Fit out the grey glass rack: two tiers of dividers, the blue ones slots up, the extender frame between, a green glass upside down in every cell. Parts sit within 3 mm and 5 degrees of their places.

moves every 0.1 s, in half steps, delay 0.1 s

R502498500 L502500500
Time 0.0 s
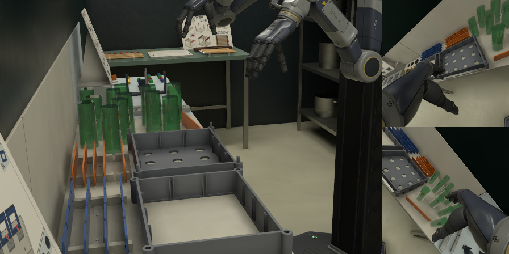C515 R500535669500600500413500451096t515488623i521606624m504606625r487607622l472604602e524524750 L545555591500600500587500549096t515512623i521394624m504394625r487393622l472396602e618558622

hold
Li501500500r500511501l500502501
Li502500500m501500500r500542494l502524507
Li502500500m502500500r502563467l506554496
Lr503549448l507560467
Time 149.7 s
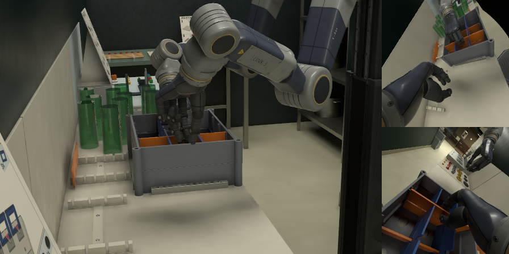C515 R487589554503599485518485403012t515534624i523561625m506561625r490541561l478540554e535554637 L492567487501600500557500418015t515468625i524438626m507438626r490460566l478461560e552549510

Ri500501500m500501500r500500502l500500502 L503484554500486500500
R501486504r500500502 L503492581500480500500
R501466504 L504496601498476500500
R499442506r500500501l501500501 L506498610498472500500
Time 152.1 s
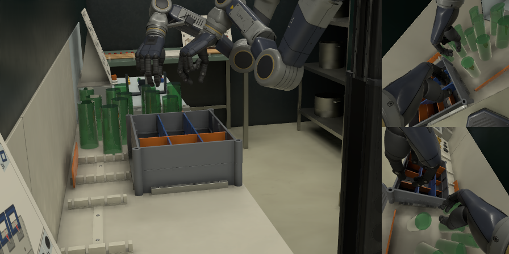C515 R467567629500600500474500403015t515532624i523562625m506562625r490540566l478539559e536553653 L496563617505600500598495518015t515468625i524438626m507438626r490460566l478461560e546547557

L503520532502490500500
L504520512
hold
R502498498 L502500498
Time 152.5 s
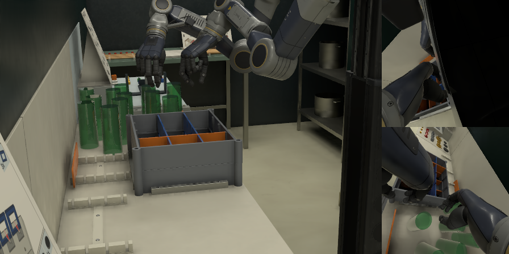C515 R467567629500600500474500403015t515532624i523562625m506562625r490540566l478539559e537553653 L497567627505600501596495526015t515468625i524438626m507438626r490460566l478461560e545543564

hold
hold
hold
hold
R503498495 L503500495
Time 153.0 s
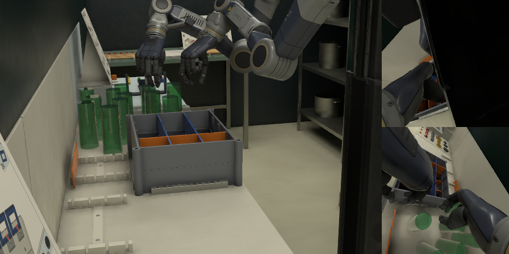C515 R467567629500600500474500403015t515532624i523562625m506562625r490540566l478539559e536553653 L497567627505600501596495526015t515468625i524438626m507438626r490460566l478461560e545543564

R503498493 L503500493
hold
hold
hold
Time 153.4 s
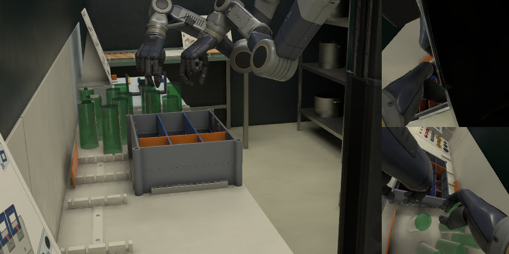C515 R467567628500600500474500403015t515532624i523562625m506562625r490540566l478539559e536553653 L497567626505600501596495526015t515468625i524438626m507438626r490460566l478461560e546544564

B500498500
B500490500
B501476500
B501464500
B501456500
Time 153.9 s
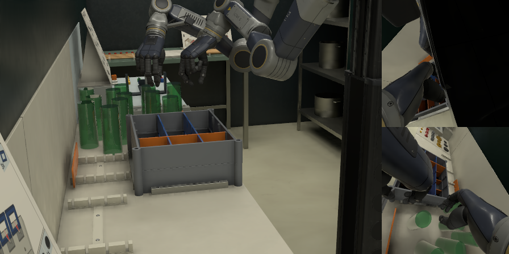C515 R467567631500600501474501403015t515532624i523562625m506562625r490540566l478539559e536553658 L496567629505600502596495526015t515468625i524438626m507438626r490460566l478461560e545544568

B501455500
B501461500
B501473500
B500487500
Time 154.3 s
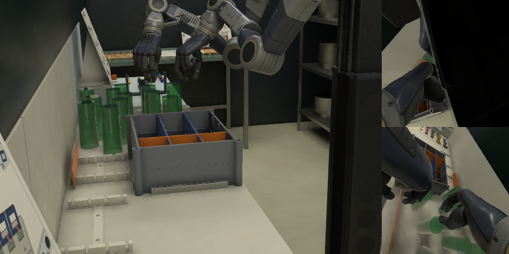C515 R462567653500600499474500403015t515532624i523562625m506562625r490540566l478539559e532553676 L492567650505600501596495526015t515468625i524438626m507438626r490460566l478461560e541543586

hold
hold
hold
hold
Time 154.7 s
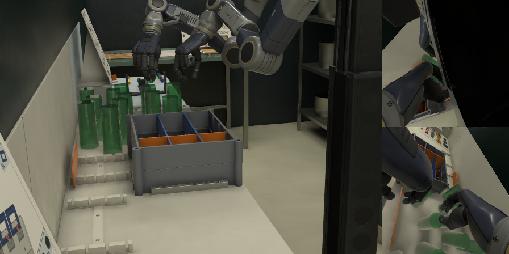C515 R462567653500600500474500403015t515532624i523562625m506562625r490540566l478539559e531553679 L492567651505600502596495526015t515468625i524438626m507438626r490460566l478461560e541544589

hold
hold
hold
hold
